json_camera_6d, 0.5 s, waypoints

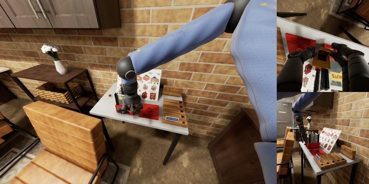R -36 128 650, 2 63 78, -100 3 1, 35, tips 0 -24 179, 15 36 178, -15 31 180. Base. Head 4 37. Camera 586, -1 -80 -60
{"arm": {"position": [-0.036, 0.128, 0.650], "rotation": [0.016, 0.778, -0.628, -1.000, 0.027, 0.007], "gripper": 0.035, "thumb": [0.000, -0.024, 0.179], "index": [0.015, 0.036, 0.178], "middle": [-0.015, 0.031, 0.180]}, "base": [0.000, 0.000, 0.000], "head": [0.071, 0.648]}

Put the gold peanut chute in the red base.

{"arm": {"position": [-0.079, 0.140, 0.679], "rotation": [0.013, 0.785, -0.619, -1.000, 0.018, 0.003], "gripper": 0.020, "thumb": [0.000, -0.014, 0.177], "index": [0.015, 0.036, 0.178], "middle": [-0.015, 0.018, 0.177]}, "base": [0.000, 0.000, 0.000], "head": [0.070, 0.648]}
